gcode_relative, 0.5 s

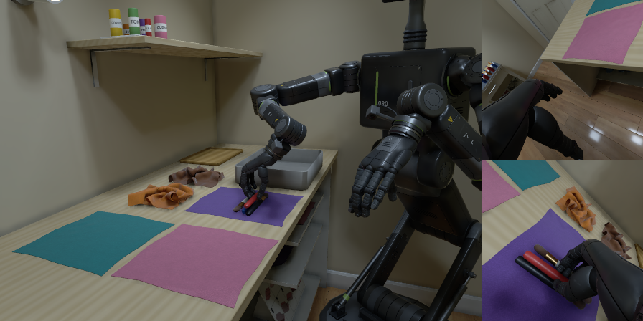R 498 -156 836, 0 0 -100, 66 -75 -1, 12, tips 15 34 124, 20 62 125, 5 61 125, -12 58 121, -28 57 109. L 474 249 932, 0 0 -100, -100 0 0, 96, tips 15 12 123, 21 -106 124, 4 -106 125, -13 -107 122, -28 -104 102. Base. Camera 1060 687 1191, -51 -83 -24, -85 53 -2

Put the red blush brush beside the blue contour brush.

T1 G91 G1 X0.0 Y0.0 Z0.0 A0.0 B0.0 C0.0 S16.6
T1 M100 (thumb) -0.5 -11.6 3.2
T1 M100 (index) 0.3 7.4 1.5
T1 M100 (middle) -0.2 5.7 1.9
T1 M100 (ring) 0.0 3.3 0.0
T1 M100 (little) -0.3 3.5 0.3
